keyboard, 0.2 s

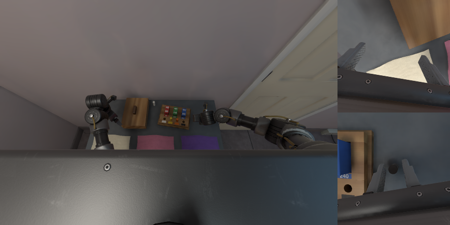R 209 789 361, -3 91 42, 100 0 8, 34. L -354 711 316, 0 100 0, 78 0 -63, 110. Base. Head 0 63. Camera 1621, 0 89 45, 100 0 0

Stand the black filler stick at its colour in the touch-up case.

R> x6
